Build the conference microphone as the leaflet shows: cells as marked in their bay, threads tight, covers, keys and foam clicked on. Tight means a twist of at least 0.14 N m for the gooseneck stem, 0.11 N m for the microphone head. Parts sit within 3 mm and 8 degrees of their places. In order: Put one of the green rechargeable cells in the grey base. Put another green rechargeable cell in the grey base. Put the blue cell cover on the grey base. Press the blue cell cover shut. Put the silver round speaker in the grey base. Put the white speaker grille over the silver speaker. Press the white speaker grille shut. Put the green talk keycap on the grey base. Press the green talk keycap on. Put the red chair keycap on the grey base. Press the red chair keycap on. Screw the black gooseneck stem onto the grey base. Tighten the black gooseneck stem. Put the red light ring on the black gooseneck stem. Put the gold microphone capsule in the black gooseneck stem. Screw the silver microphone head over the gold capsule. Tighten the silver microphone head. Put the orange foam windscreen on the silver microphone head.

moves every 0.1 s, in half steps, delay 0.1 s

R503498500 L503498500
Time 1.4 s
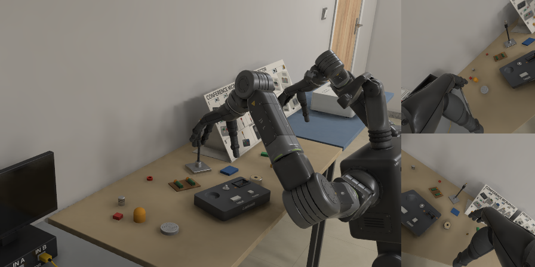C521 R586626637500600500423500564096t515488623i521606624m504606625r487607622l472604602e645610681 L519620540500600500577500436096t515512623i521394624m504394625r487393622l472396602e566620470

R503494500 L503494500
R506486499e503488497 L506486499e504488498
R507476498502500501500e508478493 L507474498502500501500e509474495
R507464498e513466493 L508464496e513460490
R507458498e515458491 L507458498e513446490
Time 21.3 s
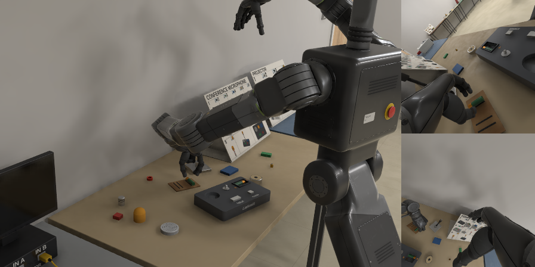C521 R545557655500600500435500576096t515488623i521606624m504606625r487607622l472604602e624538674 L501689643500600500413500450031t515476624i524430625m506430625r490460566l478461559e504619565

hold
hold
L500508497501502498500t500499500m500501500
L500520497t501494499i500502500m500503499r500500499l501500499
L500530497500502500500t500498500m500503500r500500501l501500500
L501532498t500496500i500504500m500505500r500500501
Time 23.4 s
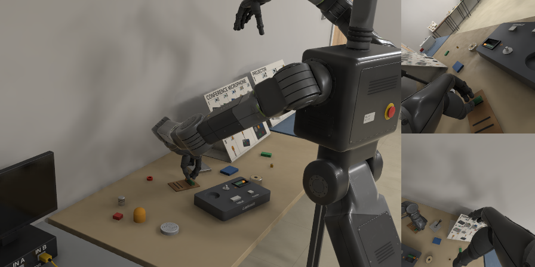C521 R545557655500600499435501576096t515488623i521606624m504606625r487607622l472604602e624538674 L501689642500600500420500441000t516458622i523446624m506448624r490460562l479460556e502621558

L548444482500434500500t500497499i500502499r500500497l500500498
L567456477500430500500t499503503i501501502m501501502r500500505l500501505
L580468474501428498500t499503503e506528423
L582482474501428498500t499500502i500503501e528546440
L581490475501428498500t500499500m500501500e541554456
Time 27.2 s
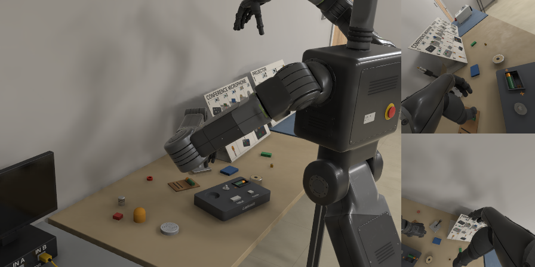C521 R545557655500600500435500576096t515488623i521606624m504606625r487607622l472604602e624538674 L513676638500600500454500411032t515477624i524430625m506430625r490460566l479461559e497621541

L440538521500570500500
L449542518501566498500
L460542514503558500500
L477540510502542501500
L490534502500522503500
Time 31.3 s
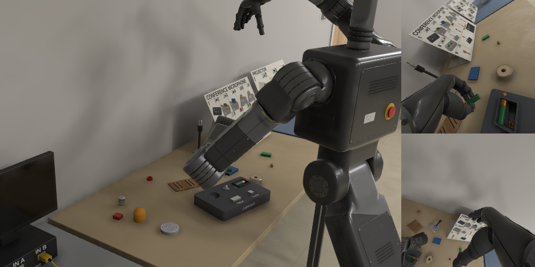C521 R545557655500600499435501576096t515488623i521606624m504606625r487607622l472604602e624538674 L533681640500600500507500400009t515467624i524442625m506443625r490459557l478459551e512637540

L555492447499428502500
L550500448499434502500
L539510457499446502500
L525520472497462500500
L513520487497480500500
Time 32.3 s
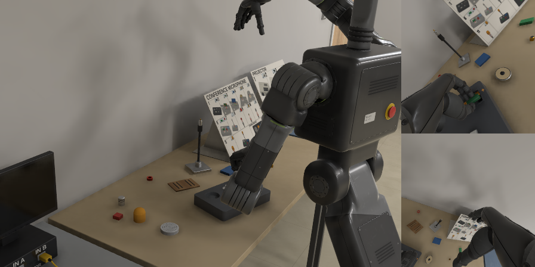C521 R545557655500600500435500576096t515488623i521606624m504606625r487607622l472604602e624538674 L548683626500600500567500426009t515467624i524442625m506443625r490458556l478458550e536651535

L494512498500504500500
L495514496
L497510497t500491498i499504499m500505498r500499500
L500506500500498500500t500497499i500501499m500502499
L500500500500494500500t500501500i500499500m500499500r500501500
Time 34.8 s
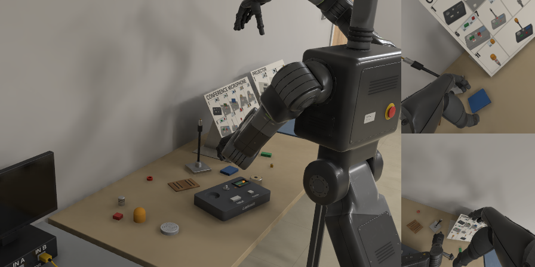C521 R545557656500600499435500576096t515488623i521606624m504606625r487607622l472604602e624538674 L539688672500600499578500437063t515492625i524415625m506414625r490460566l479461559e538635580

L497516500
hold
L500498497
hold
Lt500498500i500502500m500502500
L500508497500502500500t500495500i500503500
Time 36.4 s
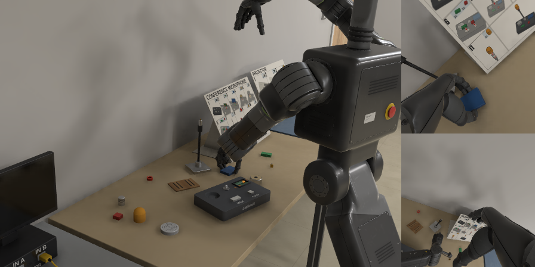C521 R545557655500600500435500576096t515488623i521606624m504606625r487607622l472604602e624538674 L539697673500600500578500437043t515483624i524425625m506425625r490460566l478461560e535632582

L500488497t501489498i499504499m500503499r500500498l501499498
L500468497t501482497i499508499m500506499r500500497e478486505
L501442486500502500500t501483497i499509499m500507498r500500497l501500497e457480496
L506422464500506500500t501483497i499510499m500509498r500500497l501500497e443486478
L511422432500510500500i499510498r500500497
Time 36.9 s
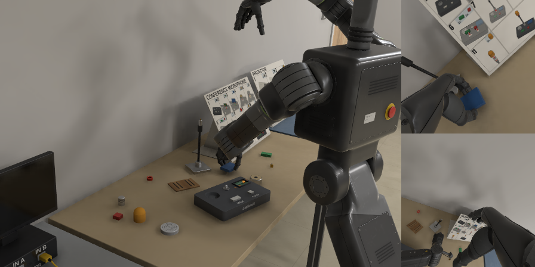C521 R545557655500600499435501576096t515488623i521606624m504606625r487607622l472604602e624538674 L539689671500600500577500437040t515481624i523425626m507425625r490460563l479461557e528630580

L515438402500510500500r500500497l500500498
L518460379500510500500r500500497l500500498
L521480368498510499500
L521496371497510500500m499508498r500499497l500499498
L521506378497510500500
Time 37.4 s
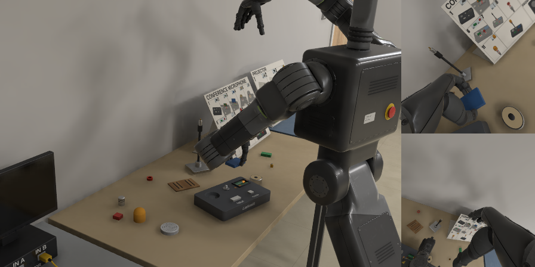C521 R545557655500600499435500576096t515488623i521606624m504606625r487607622l472604602e624538674 L543678645500600501571500430040t515481624i523426625m507426625r490460559l479460554e515634559

L517514406500508500500
L510522439500506500500r499499499l500499498
L506522467
L503512487
L503504497498500499500r500498499
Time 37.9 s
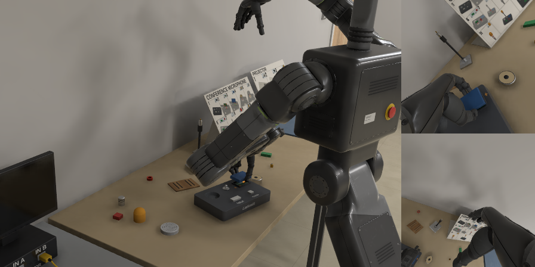C521 R545557655500600500435500576096t515488623i521606624m504606625r487607622l472604602e624538674 L546682628500600501568501426040t515481624i523426625m506426625r490459557l478459551e513636547

hold
L501498498
L501498498497500500500
L502502504493502499500
L502506510486502499500
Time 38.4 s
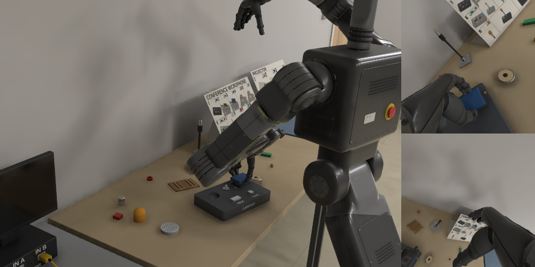C521 R545557655500600500435500576096t515488623i521606624m504606625r487607622l472604602e624538674 L546682627500600499568499426040t515481624i523426625m506426625r490457556l478459551e513637548

L500508510486502499500
L501508506487500500500
L502508501493500499500
L501504498
L499502494
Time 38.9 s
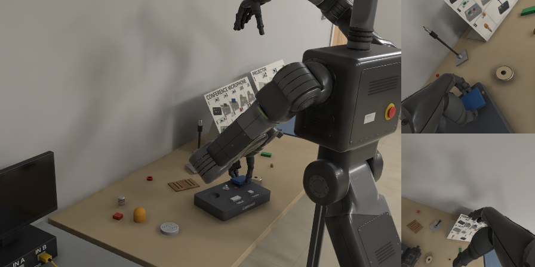C521 R545557655500600500435500576096t515488623i521606624m504606625r487607622l472604602e624538674 L546685629501599489567491426040t515481624i523426625m506426625r490457556l478459551e515636552

L499500492
L502500491
L502498491504500501500
L501500493509500502500
L501502493513500503500
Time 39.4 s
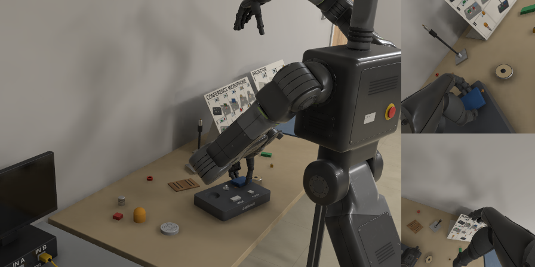C521 R545557655500600500435500576096t515488623i521606624m504606625r487607622l472604602e624538674 L546685628501599490567492426040t515481624i523426625m506426625r490457556l478459551e514637550

L501502496513500503500
L501502498510500500500
L500502500
hold
Lt500482496
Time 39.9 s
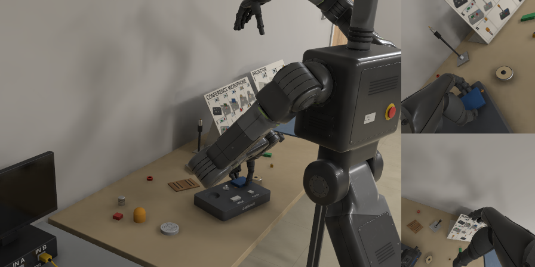C521 R545557655500600500435500576096t515488623i521606624m504606625r487607622l472604602e624538674 L546686627500600498567499426040t515481624i523426625m506426625r490457556l478459551e514637546

hold
hold
L501498498502496501500t500491499i500505500m500504499
L501498498500494500500t501500500i500500501m500501500
Lt500501500i500499500m500499500
Lt500501500i500498499m500498500
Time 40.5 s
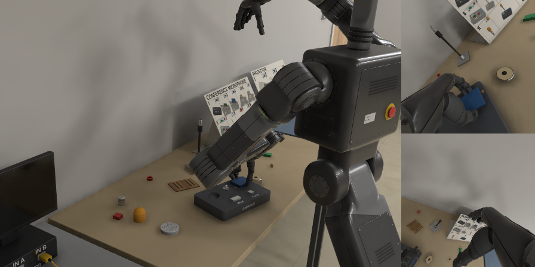C521 R545557655500600500435500576096t515488623i521606624m504606625r487607622l472604602e624538674 L546686628500600499569499427042t515483625i524425626m506425626r490457556l478459551e515638547

Lt500501500i500498499m500498500
Lt500502500i500497500m500497500
L501486498502502501500t500505500i500495500m500495500r500502503l500500502
L506474492503506503500t500504500r500503504l500501503e488490498
L523476472r500502506l501502506e493496489
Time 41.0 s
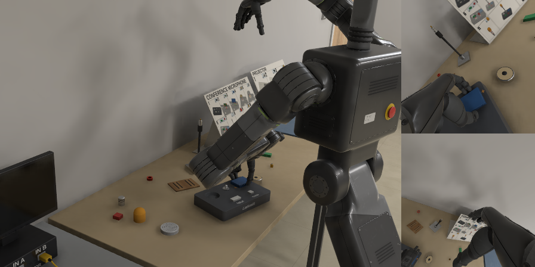C521 R545557655500600500435500576096t515488623i521606624m504606625r487607622l472604602e624538674 L546684627500600499567500426053t515487625i524419625m506419626r490459559l478459553e514637547

L539490454l500501503e505508481
L534506461l500500502
L517516483r500500502l500500502
L504520498r500500502
L501522498r500500502
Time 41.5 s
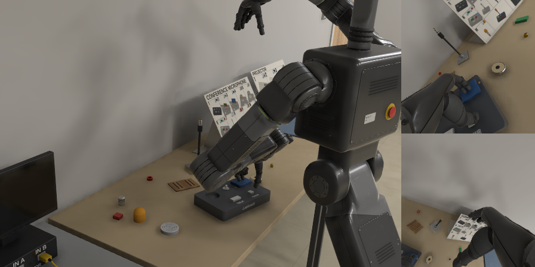C521 R545557655500600500435500576096t515488623i521606624m504606625r487607622l472604602e624538674 L552684621499600501567502426053t515488624i523420625m506420625r490460564l478460558e515639544

L503524497r500500502l501500502
L503518497m501498501
L503504497i501498501
L499488502i501497502m501497502
L478486524495500496500
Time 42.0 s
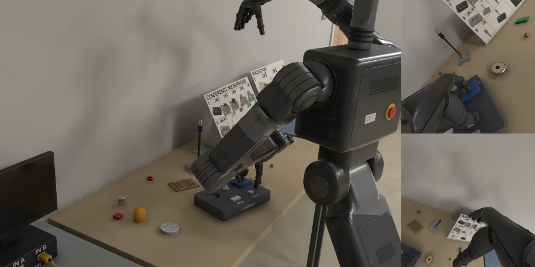C521 R545557655500600500435500576096t515488623i521606624m504606625r487607622l472604602e624538674 L552684621499600501567501426055t515488624i524418626m506418625r490460566l479460559e515639543

L461490543e481480523
L466502537i500501499m500501499
L487510516
L500516500500504500500
L503516497t500497500i500503500m500503500
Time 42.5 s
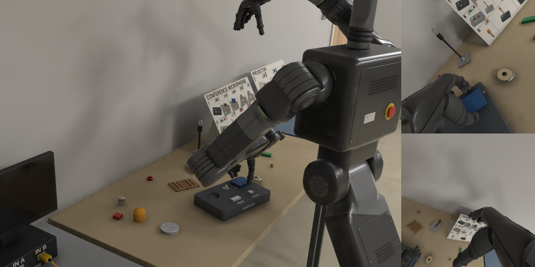C521 R545557655500600500435500576096t515488623i521606624m504606625r487607622l472604602e624538674 L546685627500600499566500425055t515488624i524418625m507418625r490460566l479460559e513637547

L500510497t500495500i500505500m500505500
L501504498500498500500i500505500m500505500
L500500500500496500500t500496500i500505500m500505500
Lt500496500i500505500m500505500
L501498498t500496500i499505500m500502500
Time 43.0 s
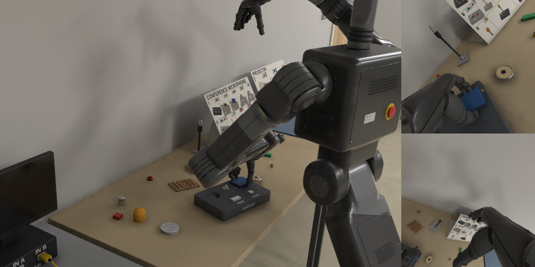C521 R545557655500600500435500576096t515488623i521606624m504606625r487607622l472604602e624538674 L546687627500600499567500426044t515483625i524424626m507424625r490460566l479460559e514637546

Lt500496499i499502499
Lt501488498i499505499m500505498r500500498l500500498
Lt501480496i499510498m499510497r500500497
L501494498t501480496i499511498m499511497r500500497l501500497
L501490498t501479495i499512498m499512497r500500497
Lr500500497l501500498
Lr500500497l500500498
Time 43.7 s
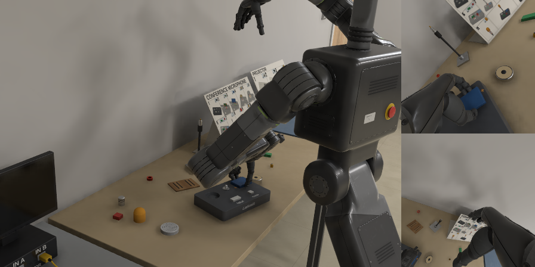C521 R545557655500600499435501576096t515488623i521606624m504606625r487607622l472604602e624538674 L546686627500600499567499426040t515480624i524425625m506425625r490460562l479460556e514637546

L501492498r500500497l500500498
hold
Lr500499497l500499498
Lt500489498i499506499m500506498r500500499l500500499
L501492498502496501500t499500500i500501500m500501500r500500501l500500501
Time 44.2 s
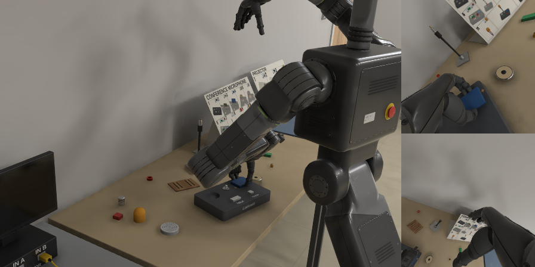C521 R545557655500600500435500576096t515488623i521606624m504606625r487607622l472604602e624538674 L546686627500600499567499426040t515480624i524425625m506425625r490459558l479460553e514637546

L501492498502494501500t500501500i500499500m500499500
Lt500501500i500498500m500498500
L501488498t500501500i500498500m500498500
L503474500t500502500i500497500m500497500
L513464516500504500500t500505500i500495500m500495500r500500502l500500501
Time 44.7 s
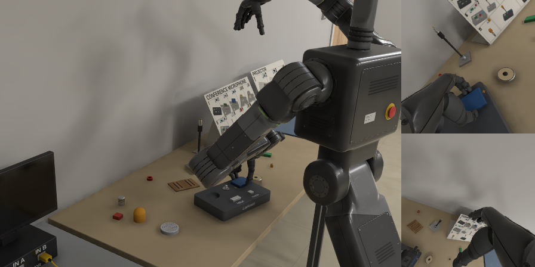C521 R545557655500600500435500576096t515488623i521606624m504606625r487607622l472604602e624538674 L546683627499600500569500428046t515483624i524422626m506422626r490460559l478460554e514637547

L530466542500508500500t500510500i500490500m500491500r500499503l501501503
L547482569500512500500t500509500m500492500r500500504l501502503e528498574
L559500586498512499500r500500504l501501503e542498585
L561516587500512500500r500500502l500500502e549498580
L557526582500512500500r500500502
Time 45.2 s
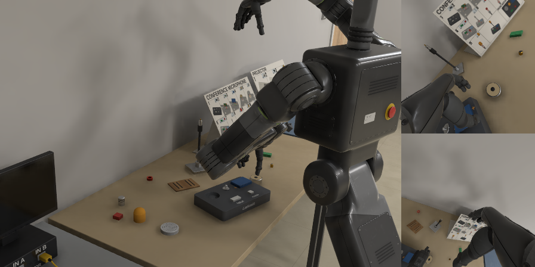C521 R545557655500600500435500576096t515488623i521606624m504606625r487607622l472604602e624538674 L557681644500600499562500422065t515493624i524413626m506413626r490460565l479461558e522637564

L542534557500510500500l500500501
L523534529
L507528508503504500500
L500516500
hold
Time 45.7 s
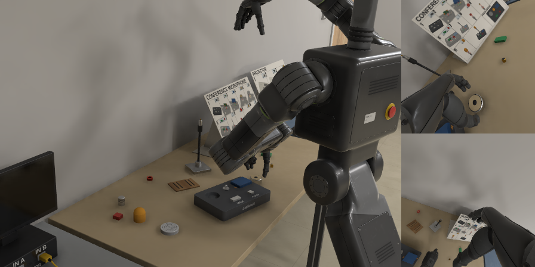C521 R545557655500600500435500576096t515488623i521606624m504606625r487607622l472604602e624538674 L563688652500600500558500418066t515494624i524413626m506413626r490460566l479461559e528638569

hold
hold
L501508496500502500500t500498500i500502500m500502500
L499518494500504500500t500497500i500501500m500502499
L499528494t501491500i500504500m500505499r500500498l500499499
L500530497t500496500i500504500m500504500r499500500l500499500
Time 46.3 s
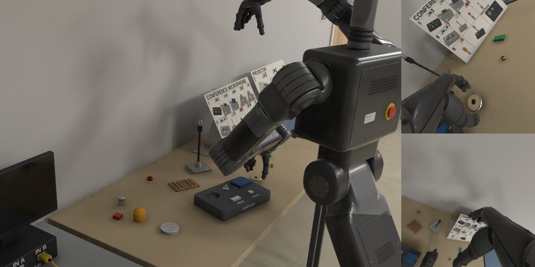C521 R545557655500600499435500576096t515488623i521606624m504606625r487607622l472604602e624538674 L563691652500600500556500417062t515491624i524414626m506415625r490460566l479461559e529638568

L501520498501496498500t500496500i500504500m500505500l500500501
L501506498501494498500t500497500i500505500m500505500r500500501
Lt500496500i500505500m500505500
Lt500496500i500505500m500505500
Lt500496500i500505500m500505500
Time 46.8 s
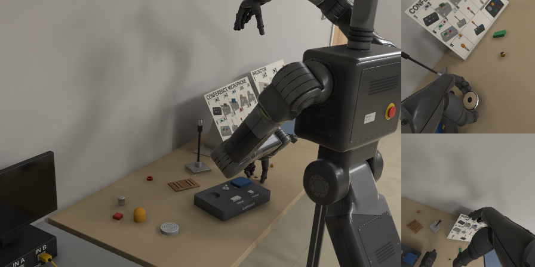C521 R545557655500600499435500576096t515488623i521606624m504606625r487607622l472604602e624538674 L563695652501600500558500419048t515485625i524421626m506422625r490460566l478461560e530639568

Lt500496500i500506500m500505500
Lt499500500i500501500m501500500
L500488497t500493499i499503499m500502499r500500499l500500499
L498472496t501486497i499506498m500505498r500500497l501500497e488492506
L488452486500498500500t502482497i499508499m500508498e476488498
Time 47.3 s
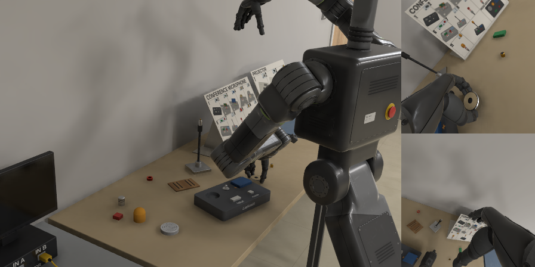C521 R545557655500600499435500576096t515488623i521606624m504606625r487607622l472604602e624538674 L563693652501600500558500419043t515483624i524425625m506425625r490460565l478461559e529639568

L472436467500496500500i499508499m500508498r500500497l501499497e461486482
L454428445500496500500t501483497i499510499m500509498r500500497l501499497e446486462
L439426428500496500500r500500497e436482446
L431434419500494500500r500500497l500500498e432480435
L425442417499494502500e434476426
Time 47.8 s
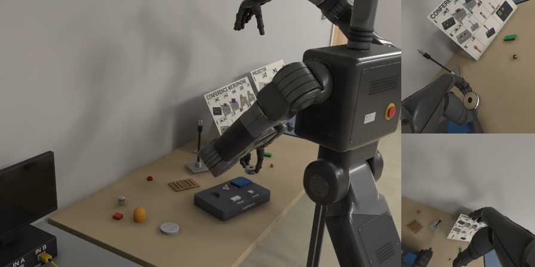C521 R545557655500600499435500576096t515488623i521606624m504606625r487607622l472604602e624538674 L553677641501600500561500421041t515482624i524425626m506426625r490460560l479460554e516635558

L422458412499494502500r500499497l500500498e436474413
L420476408e440468398
L420498405498494499500e446466388
L421516406498494499500r499499499l500499499e457462384
L428528414500494500500e469460391
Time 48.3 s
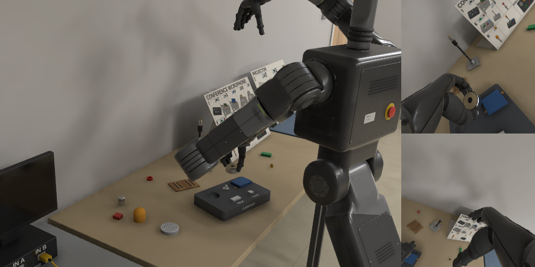C521 R545557655500600499435501576096t515488623i521606624m504606625r487607622l472604602e624538674 L533671618501600500565500424041t515482624i524425626m507426625r490459557l479460552e501627532

L435536425499496502500
L451540443499496502500r500498499l500499499
L472538465
L490528484500498500500
L497512495
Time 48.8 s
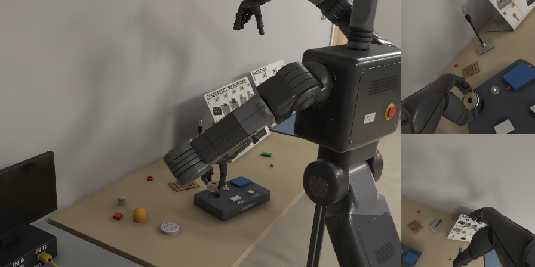C521 R545557655500600500435500576096t515488623i521606624m504606625r487607622l472604602e624538674 L520680604500600500567500426041t515482624i524425626m507426625r490457556l478458551e499621517

hold
hold
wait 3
L503498503
hold
hold
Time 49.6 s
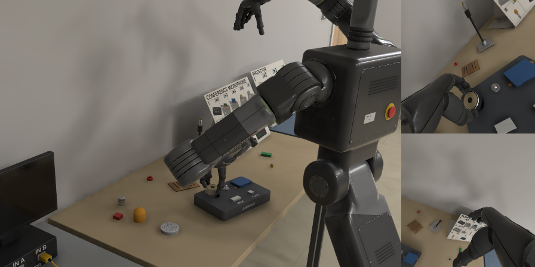C521 R545557655500600500435500576096t515488623i521606624m504606625r487607622l472604602e624538674 L520682603500600500568500426041t515482624i524425626m507426625r490457556l478458551e499622516

hold
L501504498503500500500
L501510498
L500514497503500500500
L500514500
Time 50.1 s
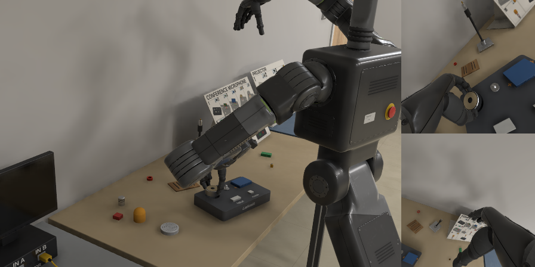C521 R545557655500600500435500576096t515488623i521606624m504606625r487607622l472604602e624538674 L520683603500600501568500426041t515482624i524425626m507426625r490457556l478458551e500622515

L503514500
L503512500
L501508498
hold
hold
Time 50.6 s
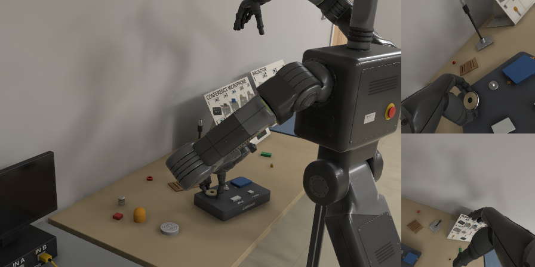C521 R545557655500600500435500576096t515488623i521606624m504606625r487607622l472604602e624538674 L520687603501600502568501426041t515482624i524425626m507426625r490457556l478458551e501623515

L502498501500498500500t501487498i500507499m499506499
L502498501500494500500t500496500i500502500m500502500
Lt500501500i500499500m500499500
Lt500501500
Lt500501500i500498500m500498500
L501494498t500502500i500498500m500498500
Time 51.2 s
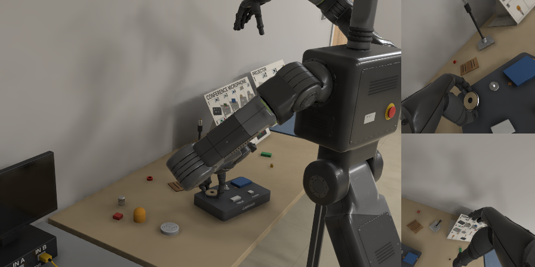C521 R545557655500600500435500576096t515488623i521606624m504606625r487607622l472604602e624538674 L519687603501600502569501428045t515484625i524423626m506424625r490457556l478458551e501624515

L501478496t500505500i500494500m500494500r500501501l500501501
L493462489500502500500t500502500i500498500m500498500r500501502
L470462461500504500500t500506500i500494500m500494500r500502506l501502505e475448457
L444472429499508502500t500510500i500490500m500490500r500501504l501501504e473418425
L427490406499510502500t500511500i500489500m500489500r500501507e481400403
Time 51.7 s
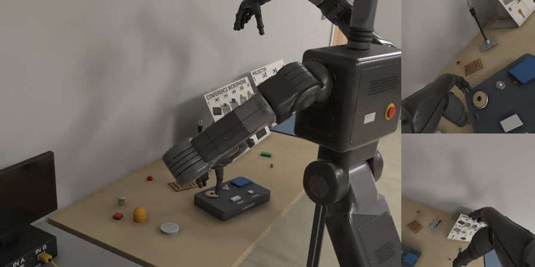C521 R545557655500600500435500576096t515488623i521606624m504606625r487607622l472604602e624538674 L515681598500600501568501427057t515489625i524417626m506418626r490459560l478460554e498619511

L420504395500510500500r500501505l500500502
L418512391498510499500r500501503
L417514395500510500500r500500501l500500502
L424518403500510500500r500500501
L434526413500508500500l500500502
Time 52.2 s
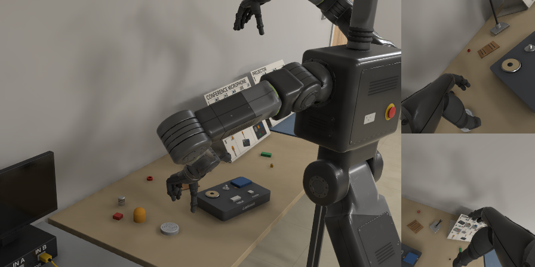C521 R545557655500600500435500576096t515488623i521606624m504606625r487607622l472604602e624538674 L495683572500600501561501421075t515499625i524408626m506409626r490460565l478460557e497593489

L457534442499506502500
L478536470
L493524492500502500500
hold
hold
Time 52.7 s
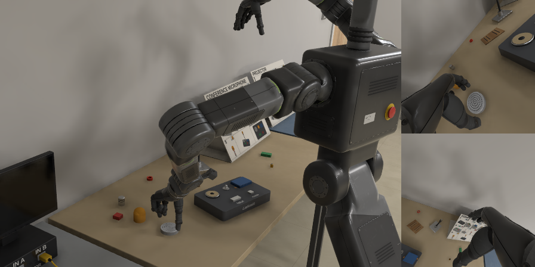C521 R545557655500600500435500576096t515488623i521606624m504606625r487607622l472604602e625538674 L486690562500600501558500418075t515499625i524408626m506409626r490460566l478460559e498588485

hold
L502508501499502502500t500498500i500501500m500502500
L502518501497504500500t500499500i500499500m500501500
L502530501t500493501i499502500m500504500r500500499l501500499
L500530500t500497500i500503500m500504500r499500500l501500501
L502520501500498500500t500498500m500505500r499500500
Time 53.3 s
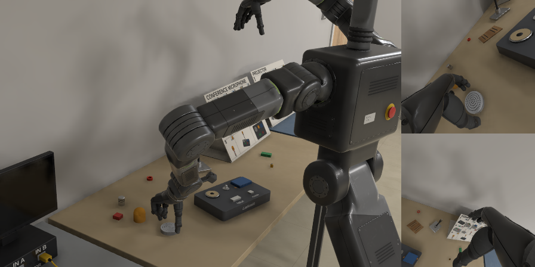C521 R545557655500600500435500576096t515488623i521606624m504606625r487607622l472604602e625538674 L486694562500600499556499417072t515496625i524408626m506410626r490460566l478460559e498590486

L502506501500494500500t500499500i500503500m500505500r500500501
Lt500498500i500503500m500505500r501500500
Lm500505500
Li500503500m500505500
Lt500498500i500503500m500505500
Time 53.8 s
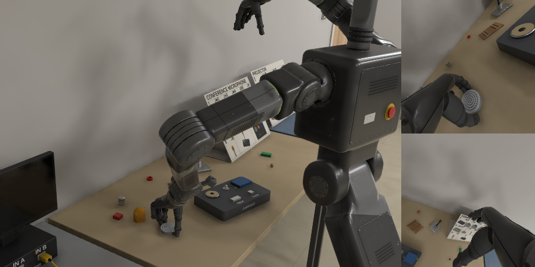C521 R545557655500600500435500576096t515488623i521606624m504606625r487607622l472604602e625538674 L486697562500600499559499419062t515493625i524413626m506418626r490460566l479461560e498593486

Li500503500m500505500
Lt500497500i500503500m500506500
Li500504500m500502500
Lt500502500i500504500m500500499
Li500505499
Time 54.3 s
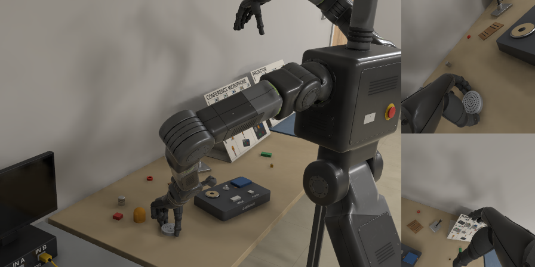C521 R545557655500600500435500576096t515488623i521606624m504606625r487607622l472604602e625538674 L486696562500600499559499419055t515491625i524419626m506424626r491460566l479461560e498593486

Li500506500
Lt500502499i500505500
Li500505500
L502488501i500506500
L502470501t500497500i500501499
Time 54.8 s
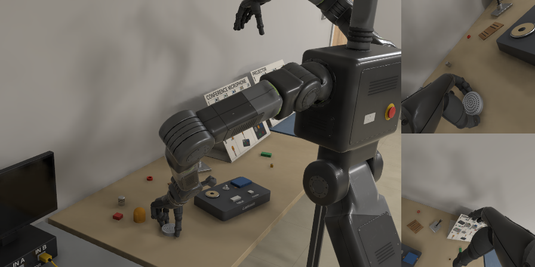C521 R545557655500600500435500576096t515488623i521606624m504606625r487607622l472604602e625538674 L486696562500600499559499419055t515495624i524426626m506424625r491460566l479461560e498592486

L508448509502498501500t500488500i499502499m500503499r500500499l500500499
L519428521500496500500t501481500i499505499m500506499r500500497l500500497
L536424544500494500500t501481499i499510499m500507499
L556434568500494500500i499512498r500500497l501500497
L571456588500494500500t501482498i499514497m500509498r500500497
